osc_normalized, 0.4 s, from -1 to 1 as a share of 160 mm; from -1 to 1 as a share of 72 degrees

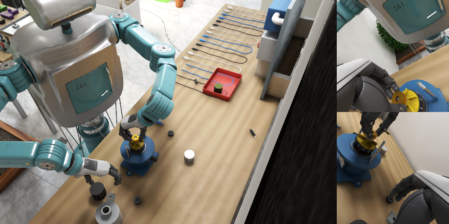R 531 -217 113, 0 0 -100, 65 76 0, 67, tips 15 6 124, 21 88 126, 4 88 125. L 492 -41 153, 0 0 -100, 82 57 0, 22, tips 15 -26 125, 21 -66 125, 4 -62 125. Camera 1016 -354 920, -50 46 -73, 70 71 -3

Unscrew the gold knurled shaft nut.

[0.000, 0.000, 0.000, 0.000, 0.000, 0.000, -0.39, 0.000, 0.000, 0.000, 0.000, 0.000, 0.000, 0.000, 0.000, 0.000, -0.003, -0.009, 0.004, 0.001, 0.000, 0.651, 0.90, 0.006, -0.079, -0.021, 0.002, 0.053, -0.013, 0.000, 0.035, -0.008]
